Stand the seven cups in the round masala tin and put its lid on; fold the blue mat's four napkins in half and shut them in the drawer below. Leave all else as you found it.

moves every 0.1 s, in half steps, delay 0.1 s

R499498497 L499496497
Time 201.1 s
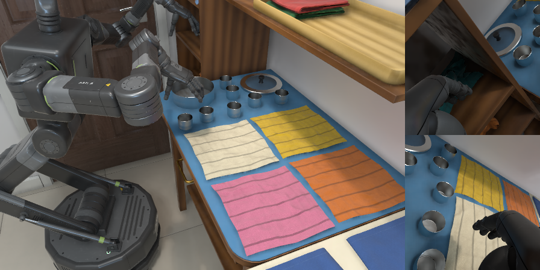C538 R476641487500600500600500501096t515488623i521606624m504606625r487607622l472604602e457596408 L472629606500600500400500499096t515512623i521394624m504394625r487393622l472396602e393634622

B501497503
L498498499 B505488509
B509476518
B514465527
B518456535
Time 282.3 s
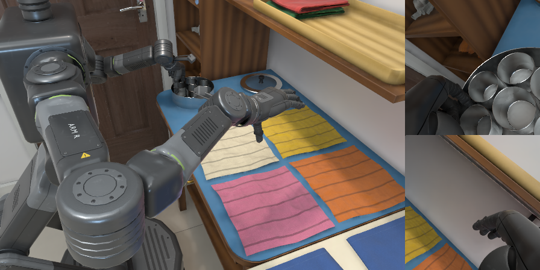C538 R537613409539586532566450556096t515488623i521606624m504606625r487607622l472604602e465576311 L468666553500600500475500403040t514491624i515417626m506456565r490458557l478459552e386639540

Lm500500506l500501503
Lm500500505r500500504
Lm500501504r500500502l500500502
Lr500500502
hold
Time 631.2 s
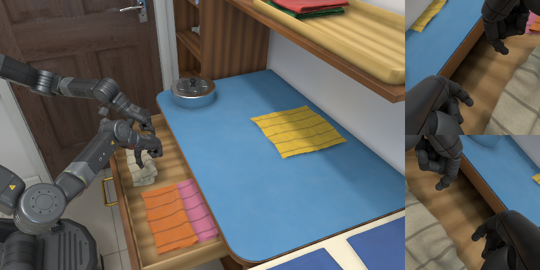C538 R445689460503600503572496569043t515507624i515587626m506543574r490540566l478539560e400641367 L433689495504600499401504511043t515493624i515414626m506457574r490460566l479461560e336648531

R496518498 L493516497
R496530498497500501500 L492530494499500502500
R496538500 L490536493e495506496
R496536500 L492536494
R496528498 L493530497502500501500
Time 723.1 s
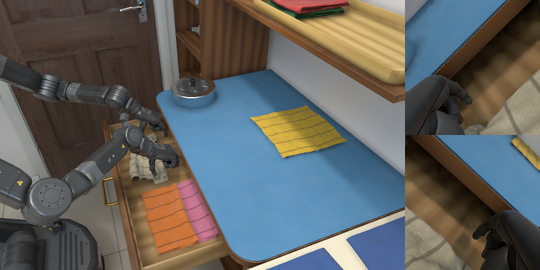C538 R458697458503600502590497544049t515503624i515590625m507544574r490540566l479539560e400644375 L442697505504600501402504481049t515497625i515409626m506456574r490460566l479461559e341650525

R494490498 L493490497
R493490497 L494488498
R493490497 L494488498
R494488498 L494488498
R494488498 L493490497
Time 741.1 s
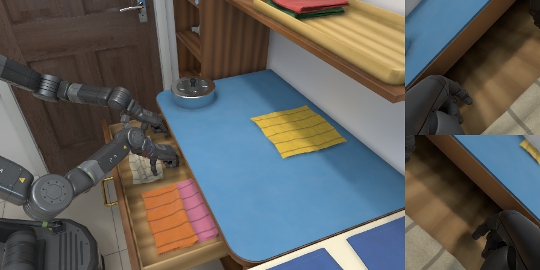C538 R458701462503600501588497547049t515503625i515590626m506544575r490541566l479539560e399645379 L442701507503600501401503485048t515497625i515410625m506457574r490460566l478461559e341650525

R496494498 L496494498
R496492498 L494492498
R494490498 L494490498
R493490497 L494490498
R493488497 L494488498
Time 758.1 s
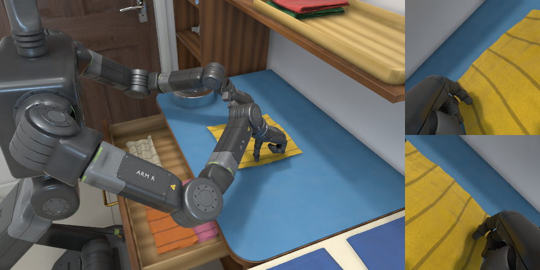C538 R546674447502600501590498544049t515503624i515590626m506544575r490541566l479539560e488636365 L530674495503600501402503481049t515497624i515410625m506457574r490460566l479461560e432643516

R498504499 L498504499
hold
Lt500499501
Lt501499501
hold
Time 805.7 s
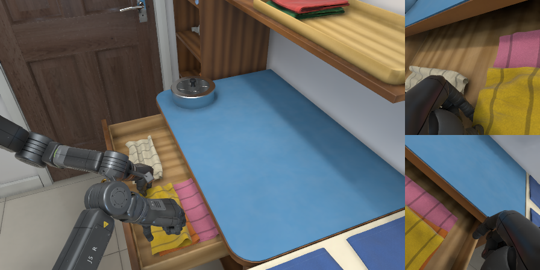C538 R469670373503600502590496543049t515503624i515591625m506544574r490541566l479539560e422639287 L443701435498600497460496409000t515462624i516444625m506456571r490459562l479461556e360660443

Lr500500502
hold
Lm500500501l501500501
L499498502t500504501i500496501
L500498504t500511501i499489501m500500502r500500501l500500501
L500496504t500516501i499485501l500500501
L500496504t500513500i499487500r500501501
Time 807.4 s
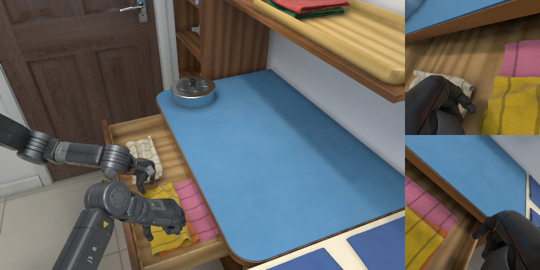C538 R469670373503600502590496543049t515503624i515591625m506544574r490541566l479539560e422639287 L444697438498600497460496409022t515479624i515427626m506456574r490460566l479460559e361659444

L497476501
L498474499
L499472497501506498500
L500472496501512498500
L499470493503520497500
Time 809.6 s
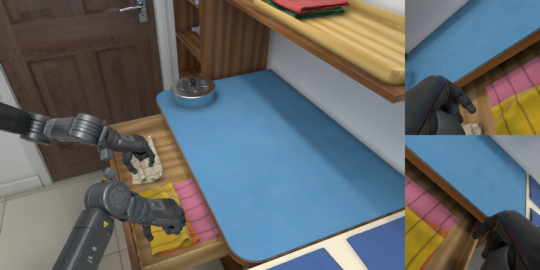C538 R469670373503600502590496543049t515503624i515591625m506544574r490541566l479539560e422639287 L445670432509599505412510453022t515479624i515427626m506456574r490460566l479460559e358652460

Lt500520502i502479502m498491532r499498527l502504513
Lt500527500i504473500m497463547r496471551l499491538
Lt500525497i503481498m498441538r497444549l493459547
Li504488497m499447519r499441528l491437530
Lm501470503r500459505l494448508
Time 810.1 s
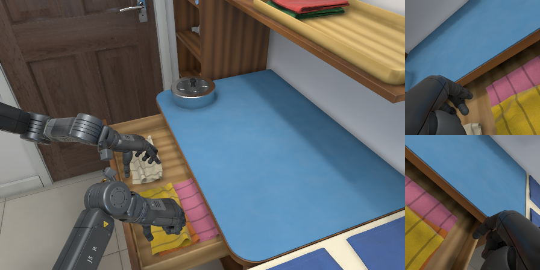C538 R469670373503600502590496543049t515503624i515591625m506544574r490541566l479539560e422639287 L445670432509599505413510453093t515509624i519398625m503404626r487413623l473426609e358652460

Lt500503499m501490499r501482498l499473495
Lr500492499l501489495
hold
Lr500498500
hold
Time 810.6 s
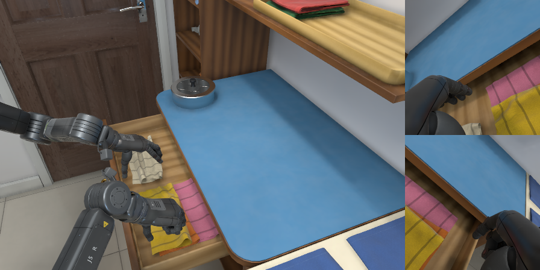C538 R469670373503600502590496543049t515503624i515591625m506544574r490541566l479539560e422639287 L445670432509599505413510453096t515512623i521395624m504394625r488393622l472396603e358652460

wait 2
R496494498 L490496498502502496500t500496501i500501500m500501500r500501500l500501501
R493490497501500498500 L482496497504502491500t500488502i500506501m500507500r500507500l500505503e481500514
R490482493502500494500 L470494494507504483500t500483501i500512501m500512500r500512500l500509504
R485476489502500494500 L458492491512506477500t500486501i500514501m500512500r500511500l500508504
R483472488503500493500 L449490491514508473500t500489500i500512500m500512500r500511500l500508503
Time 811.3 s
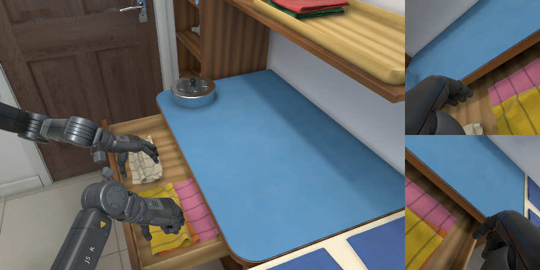C538 R468668372506600503590494543049t515503624i515591625m506544574r490541566l479539560e421639285 L441670431518598509413520455080t515498625i521404626m504403625r488402622l472403606e351653464

R481470488503500493500 L447490491513508471500t500488500i500511500m500512500r500511500l500508503
R481470490503500493500 L447490491513508471500t500494500i500511500m500512500r500511500l500510502
R483472488503500493500 L450492490514508471500t500495500i500509500m500511500r500511500
R483472488503500493500 L448494489514506471500t500497500i500505500m500505500r500505500l500505500
R481470488503500493500 L447498491513506471500i500503500m500504500r500505500l500504500e431494514
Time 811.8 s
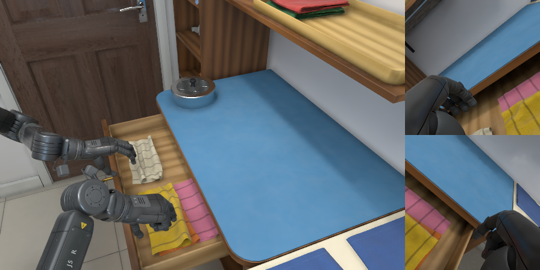C538 R464660369512599506589486543049t515503624i515591625m506544574r490541566l479539560e420638280 L428667429544588519419548466051t515487625i521421626m504421625r488419622l472416609e332655468

R481470488505500493500 L449504491512506468500t500497500l500504500e431492514
R483472488504500495500e499488482 L451512492512504468500t500496500i500504500m500502500e432494506
R483474488502500494500 L451518492513502471500t500499500i501500500l500501500
R483472488503498493500 L453520493513502471500i500499500
R483472488503498493500 L453522493512504468500m500499500
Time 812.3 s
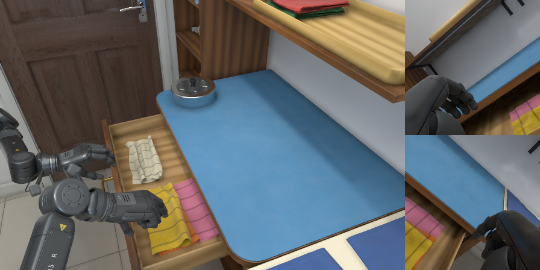C538 R459653366519598509588479542049t515503624i515591625m506544574r490541566l479539560e419635276 L415669427568569525435572476044t515483625i521424626m504423625r488422622l472420609e314653469

R483470488503500493500 L454520491512504468500
R482472490503500493500 L456520492512502468500
R485474489503500493500 L457522493511502470500
R486472487502500494500 L466530494510502472500
R483472488502500494500 L476534496509502473500
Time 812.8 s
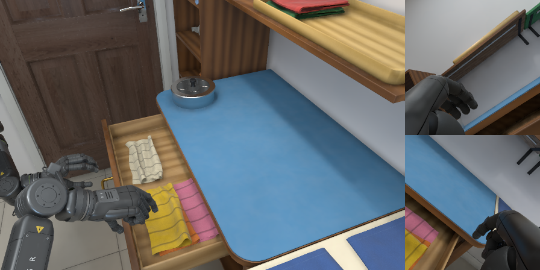C538 R455645363526596513586471542049t515503624i515591625m506544574r490541566l479539560e418634272 L404674425585544529459590486046t515484625i521423626m504422625r488422622l472420609e306653467

R485474489503500493500 L484538497509502478500
R487476490503500493500 L490538498509500480500
R490482493 L494528499504500485500
R494488498501500498500 L496518500501500492500
R498494499 L500508500502500496500
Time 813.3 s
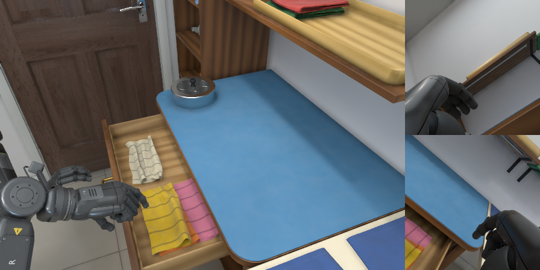C538 R451639361530594515585466541049t515503624i515591625m506544574r490541566l479539560e417632270 L400683424592525530476597492046t515484625i521423626m504422625r488422622l472420609e308657462

hold
hold
hold
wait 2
R502502501 L501500503
hold
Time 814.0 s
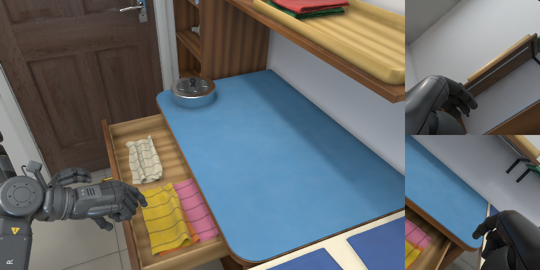C538 R451639361531594515584466541049t515503624i515591625m506544574r490541566l479539560e417632270 L400684424592524530477597493046t515484625i521423626m504422625r488422622l472420609e308658462

R502500501 L501500503
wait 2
R500500500 L502500501
R502512501e493528506 L500512500e497512497
R502530501e488568519 L500528500499500502500e490530493
R502546501499500502500e485594524 L500544500e487544490
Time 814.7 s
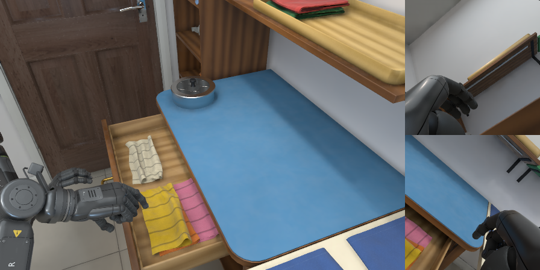C538 R452643361531594515584466541049t515503624i515591625m506544574r490541566l479539560e416639271 L400687424592525530477597493046t515484625i521423626m504422625r488422622l472420609e307660461

R502550501e485596526 L500550500e491548490
R501550503e483592525 L501550498e493548491
R500538500e488584528 L501540498e495544496
R502524501e491590546 L500526500e495538502
R502512501e495570543 L501508503e493526506
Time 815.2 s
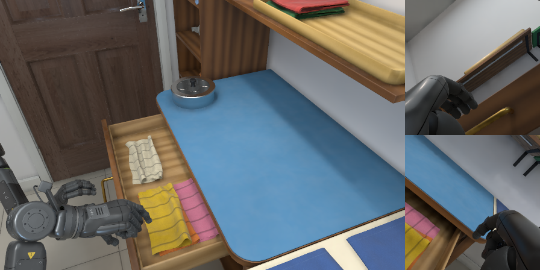C538 R452654361530594515585467542049t515503624i515591625m506544574r490541566l479539560e412664280 L400699424592525530476597493046t515484625i521423626m504422625r488422622l472420609e305673459

L501498503501500498500
R500496500
hold
hold
L504500500t500497500i500503500m500502500r500503500l500501500
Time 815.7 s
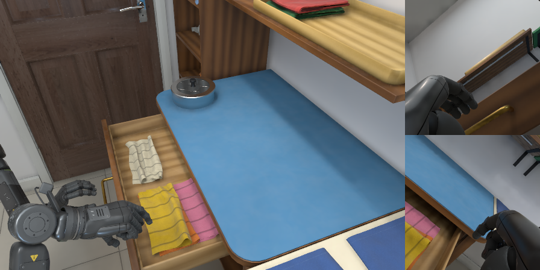C538 R452655361530594515585467542049t515503624i515591625m506544574r490541566l479539560e412668283 L400699424592524530477597493046t515484625i521423626m504422625r488422622l472420609e305674460

L508500501t500495500i500506500m500505500r500505500l500504500
L513500506t500495500r500505500
L518500508t500499500i500501500m500501500l500505500
L523498508t500492498i500504499m500502499
L523498508t500499500i500501500m500502500l500501500
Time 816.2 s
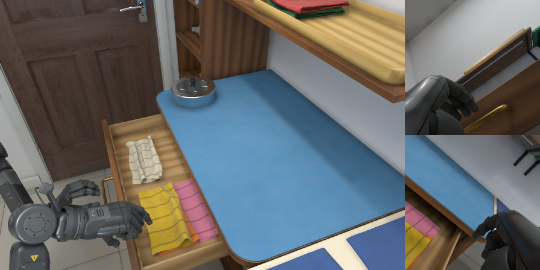C538 R452655361530594515585467542049t515503624i515591625m506544574r490541566l479539560e412668283 L404699426592524530477597493036t515478624i521428625m504426625r488428622l472426609e307674460

L523500508t500496499i500504499l500501500
L521500507499498502500t501492499i500505499m500503500
L520500509t500501500i500499500m499500500
L520498509
L515498504t499506501m500499500
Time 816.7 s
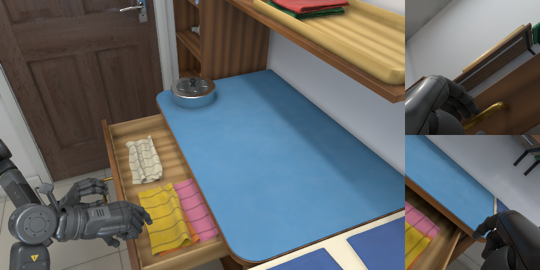C538 R452655361530594515585467542049t515503624i515591625m506544574r490541566l479539560e412668283 L410699428592525531477597492030t515475624i521430625m504429625r488428622l472426609e310676460

L510500502
hold
hold
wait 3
L498498499
hold
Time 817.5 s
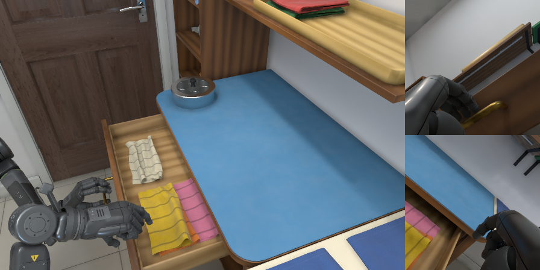C538 R452655361530594515585467542049t515503624i515591625m506544574r490541566l479539560e412668283 L412699428592525531477597492034t515477624i521429625m504429625r488428622l472426609e311676460

hold
hold
Lt500495500i500504500m500505500r500506500l501505500
hold
Lt500495500i500504500m500505500r500506500l500505500
Lt500496500i500504500m500505500r500506500l500505500
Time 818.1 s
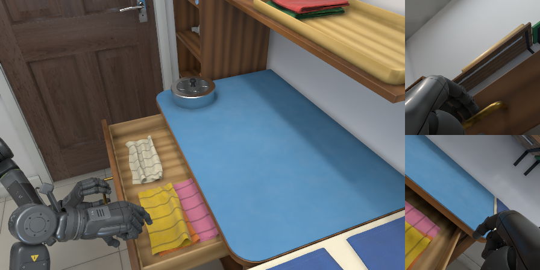C538 R452655361530594515585467542049t515503624i515591625m506544574r490541566l479539560e412668283 L411699428592525531477597492025t515473624i521433625m504433625r488433622l473431609e310676460

Lt500496500i500504500m500505500r500506500l500505500
Lt500496500i500505500m500505500r500506500l500506500
Lt500496500i500505500m500505500r500506500l500506500
Lt500496500i500505500m500505500r500506500l500506500
Lt500496500i500505500m500505500r500506500l500506500
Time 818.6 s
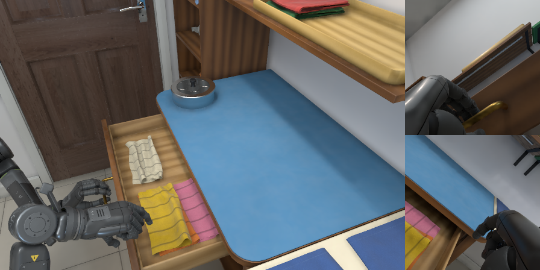C538 R452655361530594515585467542049t515503624i515591625m506544574r490541566l479539560e412668283 L411699428592525531477597492012t515467624i521440625m504441625r488443622l472440610e310676460

Lt500496500i500505500m500505500r500506500l500506500
Lt500496500i500505500m500505500l500501500
Lt500496500i500505500m500505500r500503499l501500499
Lt500495500i500505500m500504500r500501499
Lt500495500i500504500
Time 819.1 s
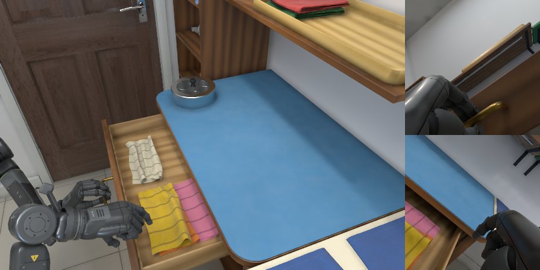C538 R452655361530594515585467542049t515503624i515591625m506544574r490541566l479539560e412668283 L412699428592525531477597492000t515461624i521446626m504448625r487447622l472442609e310676460

Lt500498500i500502499m500501500
Lt501487495i499510496m500503498r500502499
Lt503473487i499517492m500507496r501504498l500501500
Lt505465479i498522489m501509494r501506497l500502500
Lt505468481l500503499
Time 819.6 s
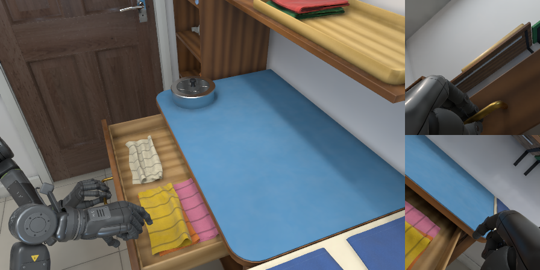C538 R452655361530594514585467542049t515503624i515591625m506544574r490541566l479539560e412668283 L412699429592525531476597492000t516456623i523448625m504452624r488449621l472442609e311676460

Lt504468482i496521490m500508496l501504499
hold
L497496497t504469482i497522489r501503499
L499496497
L503496499l502504499
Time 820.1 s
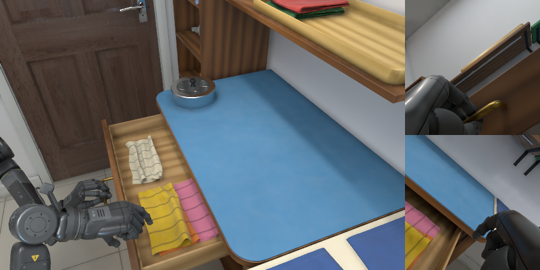C538 R452655361530594515585467542049t515503624i515591625m506544574r490541566l479539560e412668283 L412699428592525531476597493000t515456623i521448625m503454623r488450621l472442609e311676460

L508496501
L514496504
L519496506r500502499
L523496508t506469482i498521490l500501500
L530494511
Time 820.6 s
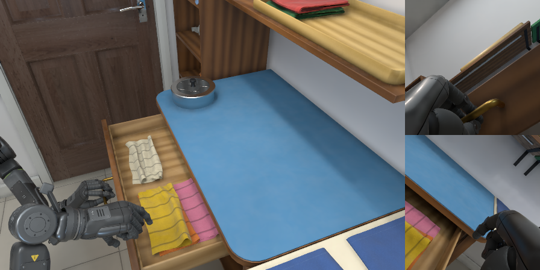C538 R452655361530594514585467542049t515503624i515591625m506544574r490541566l479539560e412668283 L416699430592525531477597492000t514454622i521449625m503455622r488452620l474446608e313677459

L532496512
L539496515
L543496516
L544496514l499501500
L542496514
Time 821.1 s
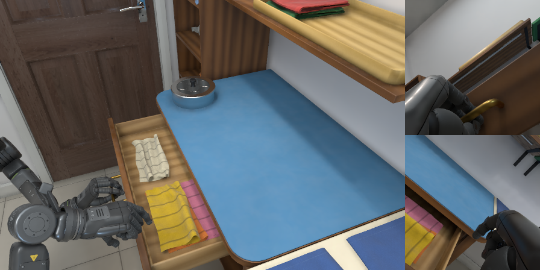C538 R452655361530594515585467542049t515503624i515591625m506544574r490541566l479539560e412668283 L424699432592524531477597492000t514454622i521450625m503455623r488452620l473445609e318678459

L542496514
L544496514l500501500
L542496514
L542496514
L542496514l500501500
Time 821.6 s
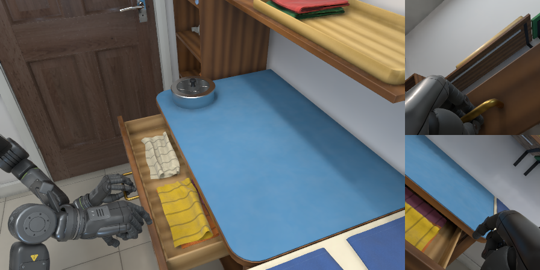C538 R452655361530594515585467542049t515503624i515591625m506544574r490541566l479539560e412668283 L433699436592524531477597492000t514454622i521450625m503455623r488452620l473447609e324679459

L545496513
L543496512
L543496512l500501500
L543496512
L543496512
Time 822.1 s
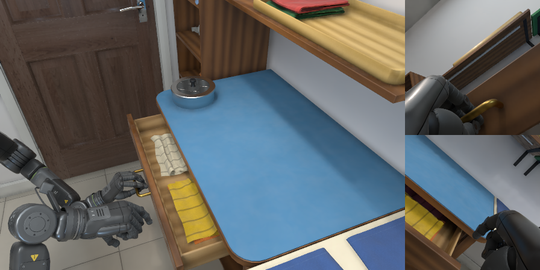C538 R452655361530594514585467542049t515503624i515591625m506544574r490541566l479539560e412668283 L443699439592524531477597492000t514454622i521450625m503455623r488452620l473448609e331679458

L541496511l500501500
L543496512
L543496512
L543496512l500501500
L541496511
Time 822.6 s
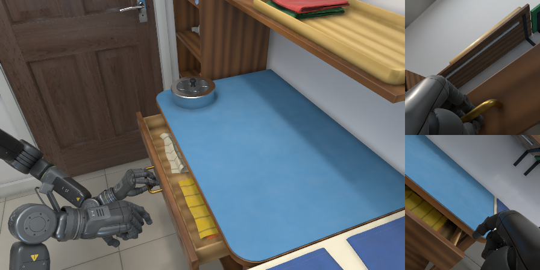C538 R452655361530594514585467542049t515503624i515591625m506544574r490541566l479539560e412668283 L452699442592524531477597492000t514454622i521450625m503455623r488452620l473449609e338679457

L543496512
L544496510l500501500
L542496509
L541496511
L541496511l500501500
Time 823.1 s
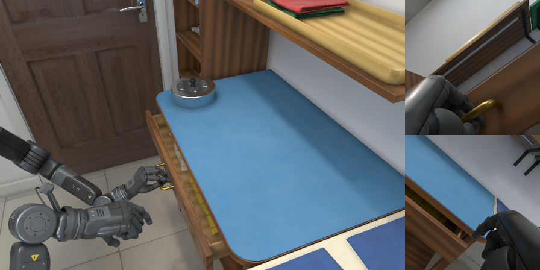C538 R452655361530594514585467542049t515503624i515591625m506544574r490541566l479539560e412668283 L461699446592524531477597492000t514453622i521450625m503455623r488452620l473450609e346679456

L541496511
L540496508
L538496508l500501500
L532496507
L526496505
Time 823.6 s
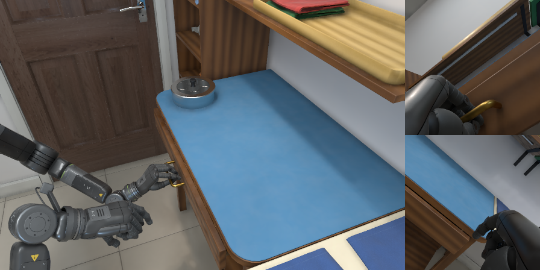C538 R452655361530594514585467542049t515503624i515591625m506544574r490541566l479539560e412668283 L470699448592524531477597492000t514453622i521450625m503455623r488452620l473451609e353678454

L523496503l500501499
L521496502
L517496501
L513496499
hold
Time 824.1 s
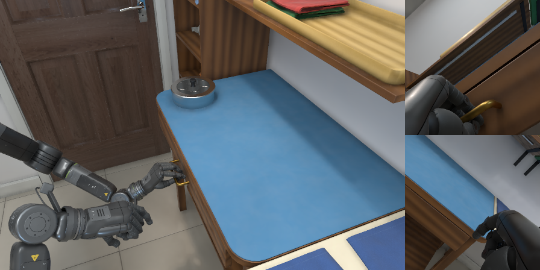C538 R452655361530594514585467542049t515503624i515591625m506544574r490541566l479539560e412668283 L473699450592524531477597492000t513453622i521450625m503455623r488452620l473452608e356677453

hold
L508496497
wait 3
L510496498
L513496499
L517496501
L519496502
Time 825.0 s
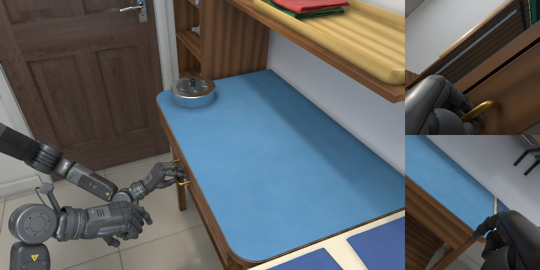C538 R452655361530594514585467542049t515503624i515591625m506544574r490541566l479539560e412668283 L474699450592524531477597492000t513453622i521450625m503455623r488452620l473452608e358676453

L519496502
L519496502
L519498502
L519498502
L517498501
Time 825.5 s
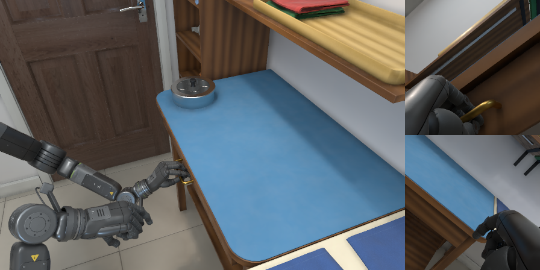C538 R452655361530594514585467542049t515503624i515591625m506544574r490541566l479539560e412668283 L478699451592524531477597492000t513453622i521450625m503455623r488452620l473452608e361676452

L517498501
L515496500
L513496499
L513498499
L513498499
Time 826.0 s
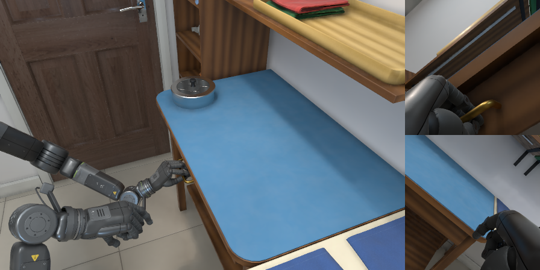C538 R452655361530594514585467542049t515503624i515591625m506544574r490541566l479539560e412668283 L480699452592524531477597492000t513453622i521450625m503455623r488452620l472452608e363675451

L512496498
L512496498
hold
L512498498
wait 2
L510498498t506474486i498516492m502503498r500499500l500498501
L505498498t503492496i500499499m501493501r499492501l499492502
L500498496t502515502i500487501m500482503r499481502l499481501
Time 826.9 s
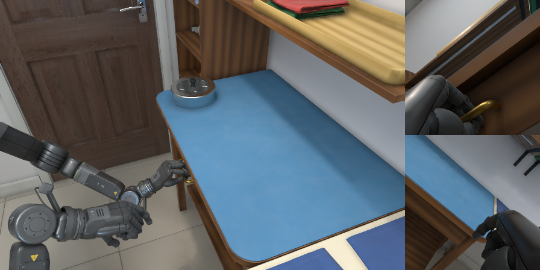C538 R452655361530594514585467542049t515503624i515591625m506544574r490541566l479539560e412668283 L480699452592524531477597492000t514453622i522451625m504454623r488452620l472451609e364675451

L495498496t501523503i500482501m500481503r500484501l500479500
L490498498t501524503m500486502l501485499
L487500499t500513501i500486500m500489500r500493500
L490498498i499490500m500493500
L492500499i499497500m500496500l500499500
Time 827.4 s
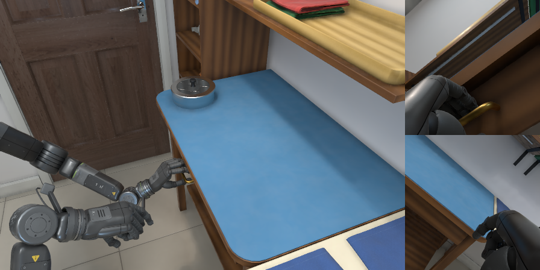C538 R452655361530594515585467541049t515503624i515591625m506544574r490541566l479539560e412668283 L479700451592525531477597492029t515476624i522431625m504433625r488432621l472429609e362675451

Li500501500
Lt500499500
Lt500499500
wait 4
L496496498
hold
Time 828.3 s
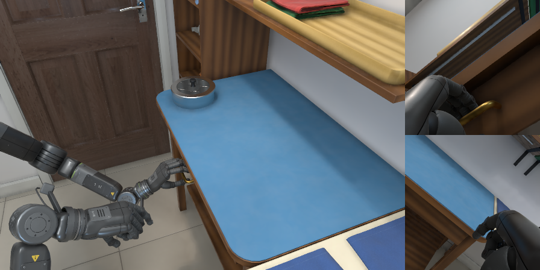C538 R452655361530594515585467542049t515503624i515591625m506544574r490541566l479539560e412668283 L478700451592525531476597492030t515476624i521430625m504430625r487430621l472428609e361676452

L497498501
hold
hold
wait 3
L498496499
hold
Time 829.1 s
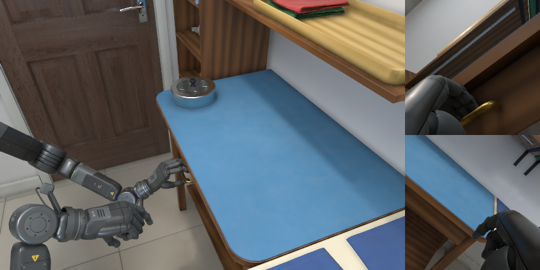C538 R452655361530594515585467542049t515503624i515591625m506544574r490541566l479539560e412668283 L478700451592525531476597492030t515476624i521430625m504430625r487430621l472428609e361676452

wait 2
L496498498
L492496499
L486496496
L483496495
L479496493
